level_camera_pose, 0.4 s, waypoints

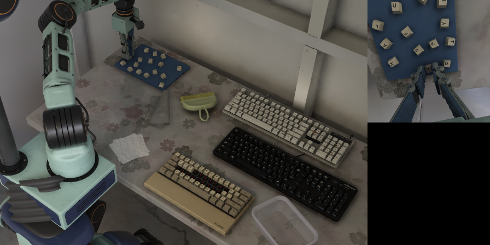R -209 1297 1665, 0 100 -1, -50 -1 -86, 17. Base. Camera 1332, 0 71 70, 100 0 0
R448824666500600499450499414017 B500500500

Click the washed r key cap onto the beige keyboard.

R448824666500600500450500413000
